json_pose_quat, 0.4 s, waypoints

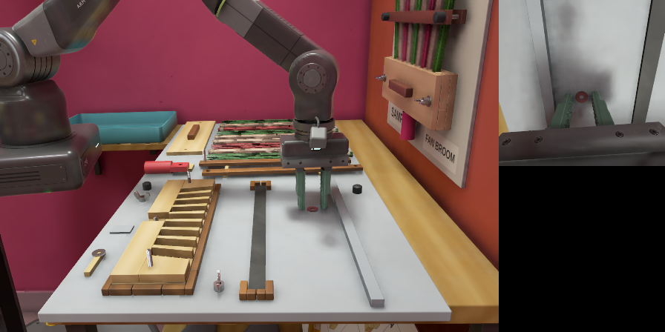R 610 -316 32, 0 -1 -100, -99 13 0, 29. Base. Camera 406 -969 349, 13 93 -34, 99 -15 -4
{"arm": {"position": [0.610, -0.316, 0.032], "rotation": [0.002, 0.659, -0.752, 0.002], "gripper": 0.029}, "base": [0.000, 0.000, 0.000]}

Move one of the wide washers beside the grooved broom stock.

{"arm": {"position": [0.609, -0.315, 0.023]}}
